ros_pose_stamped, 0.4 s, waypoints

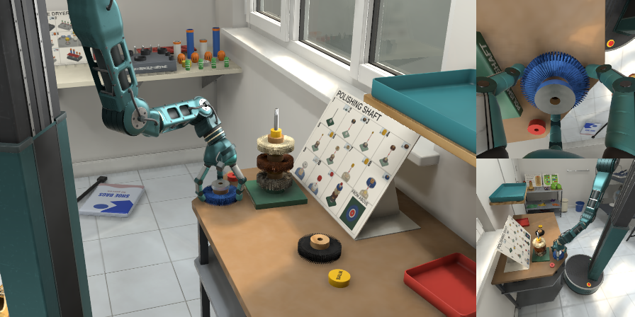R 293 271 20, 0 0 -100, -95 31 0, 99, tips 0 -59 153, 50 29 152, -49 28 153. Base. Camera 578 -1120 749, -15 90 -40, 99 16 0
pose: {position: {x: 0.2927, y: 0.2714, z: 0.0203}, orientation: {x: 0.587, y: -0.810, z: -0.002, w: 0.001}}
gripper: {position: 0.0989}
thumb: {thumb_x: 0.0000, thumb_y: -0.0592, thumb_z: 0.1530}
index: {index_x: 0.0499, index_y: 0.0288, index_z: 0.1524}
middle: {middle_x: -0.0487, middle_y: 0.0281, middle_z: 0.1525}
base: {forward: 0.0000, left: 0.0000, turn_left: 0.000}

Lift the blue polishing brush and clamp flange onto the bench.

pose: {position: {x: 0.2928, y: 0.2713, z: 0.0205}, orientation: {x: 0.586, y: -0.810, z: -0.002, w: 0.002}}
gripper: {position: 0.1185}
thumb: {thumb_x: 0.0000, thumb_y: -0.0705, thumb_z: 0.1530}
index: {index_x: 0.0606, index_y: 0.0352, index_z: 0.1524}
middle: {middle_x: -0.0604, middle_y: 0.0345, middle_z: 0.1526}
base: {forward: 0.0001, left: 0.0000, turn_left: 0.000}
